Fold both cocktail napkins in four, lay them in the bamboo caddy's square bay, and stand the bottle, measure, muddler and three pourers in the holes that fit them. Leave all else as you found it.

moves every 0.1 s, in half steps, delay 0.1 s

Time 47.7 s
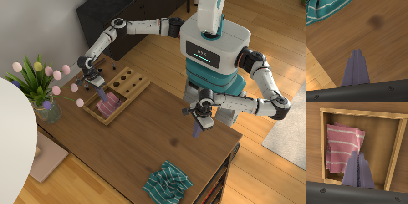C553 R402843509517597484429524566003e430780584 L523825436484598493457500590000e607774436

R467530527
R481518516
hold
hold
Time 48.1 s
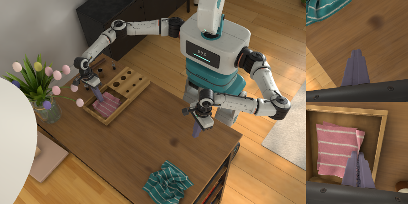C553 R397848514518597484429524566003e430782585 L523825436484598493457500590000e607774436

hold
R498498499500500500509
R497496501500500500519
R497496501
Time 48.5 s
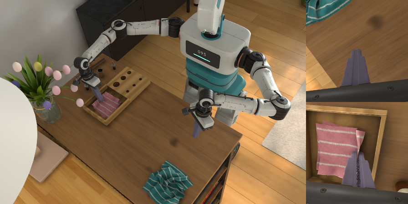C553 R396848514518597484429524566007e430781585 L523825436484598493457500590000e607774436

R496492502
R490482508
R486472512e498516496
R486458512e499520497
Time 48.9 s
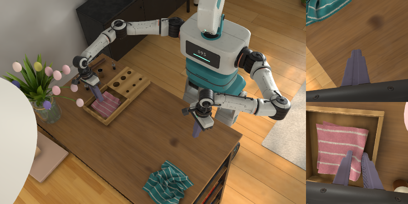C553 R395845515517597484428524566022e430782585 L523825436484598493457500590000e607775436

R493438508
R511428490499498502500
R537440462498494503500
R557464441496490507496
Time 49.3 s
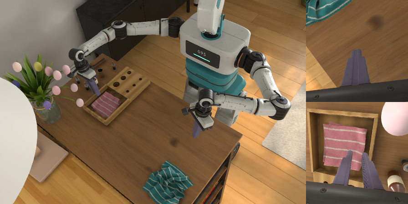C553 R395832515517597483428524565022e430780583 L523825436484598493457500590000e607774436

R569488427495488509500
R574502423495486509495
R577506423493486508500
R578506421493488508494
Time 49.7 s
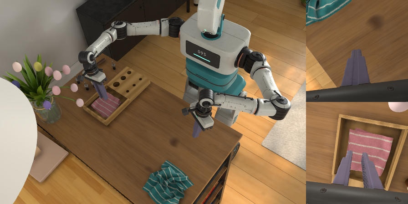C553 R411829499512597481420521557017e431780579 L523825436484598493457500590000e607774436

R577506423493488508500
R575506422493486508500
R576506420492486509500e512492453
R576506420492486509496
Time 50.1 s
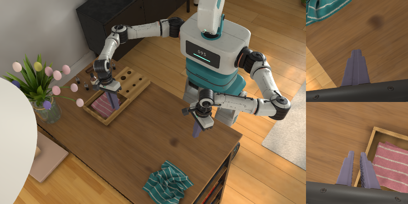C553 R428831482508597477414518548015e433779569 L523825436484598492457500590000e607774436

R577504423492486509500
R577504423493486508500 L498502492500498500500
R575506422493486508500 L497506475499496502500
R576506420494486510500 L496510453498496503500
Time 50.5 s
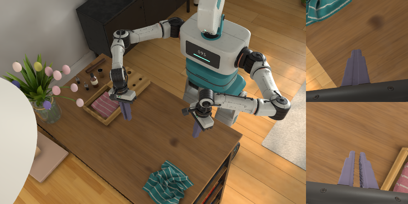C553 R444831465504596473408514537011e438778555 L523825434484598492456500590000e607775436

R576506420494488510500 L494514433496494507500e512506500
R576504420492488509496 L493516419495492509500e512506500
R575504422492486509500 L493516411495490509500
R575504422492486509500 L492518409495490509500
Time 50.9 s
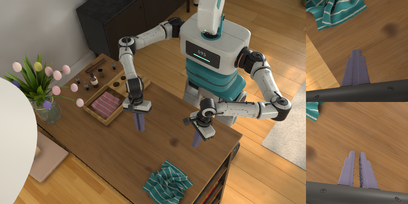C553 R461833447500595469404509528009e448778539 L522828419480597489452500588000e609777435

R577506423492486509500 L491520406495490509500
R575506422492488509495 L490518408494490510500
R574504423493488508500 L492516413494490510500
R566502433493488508500 L493514423493492508500
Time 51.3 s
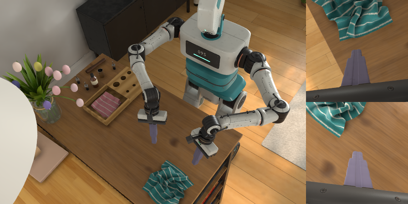C553 R478834430497593465402503518000e463778525 L520832399475595484445499584000e607780435

R553502448493490508500 L494510440495494504500
R533502464 L493506461497496505500
R515500483
hold
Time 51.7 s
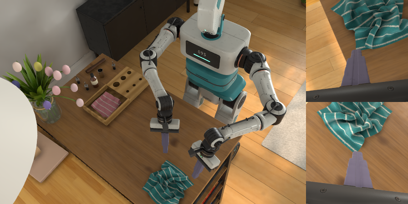C553 R488835420495592462401500512000e473778519 L519835388472594481442499581000e604782435

R497498501499498502500
hold
R500500500
R501508498 L498508499e500494500
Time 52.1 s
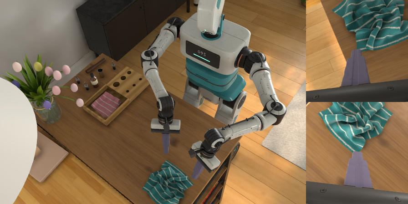C553 R488834420495592461401499511000e473778519 L519834388472594481442499581000e605782435

R500522493 L494522499
R497538489 L489538498
R498554485 L487554499
R496556484 L485556498
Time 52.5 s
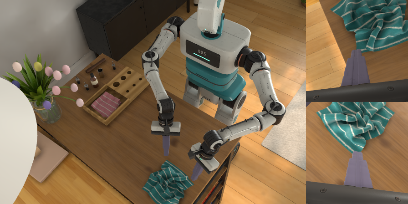C553 R488840419495592461401499511000e475782518 L518840387472594481442499581000e603784434

R499550483 L483550497
R498538485 L485540493
R499530483 L488530493
R498520487 L490520494
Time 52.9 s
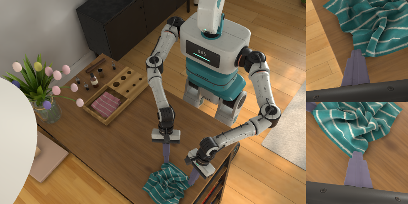C553 R487850415495592462401499511000e481787515 L514851386472594481442499581000e600788434

L495510497
hold
hold
R491506518501502498500 L502508513501498498500
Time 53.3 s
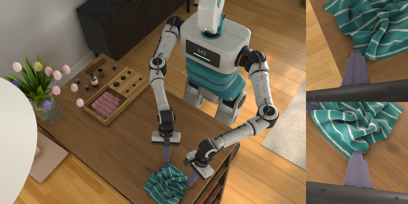C553 R487851414495592461401499511000e482788515 L514851386472594480442500581000e599788434

R483508539 L505508526
R473508556 L507508539501498498500
R472508565503504499500 L511508544
R471508567 L511508544501498498500e528494500
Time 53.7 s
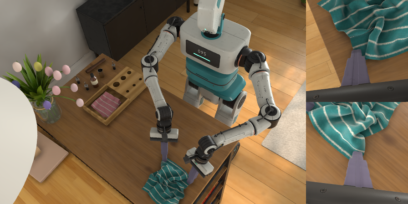C553 R484851422495592460401500512000e466786523 L514851392472594479441500580000e603788434

R473508568504504500500 L513508545501496498500e523492500
R477508570 L514508550503496499500
R483508574505504499500 L519508554503496499500
R500508577505506499500 L531508561503496499500
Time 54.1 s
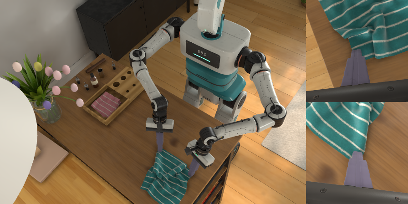C553 R479851436494592461401500515000e453785533 L517851402472594478439500579000e609787435

R517508580505506499500 L543508568502494497500
R533508581505506499500 L552508573502492497500
R539508579507508500500 L555508575503492499500
R541508579507508500500 L555508575503494499500e551496512
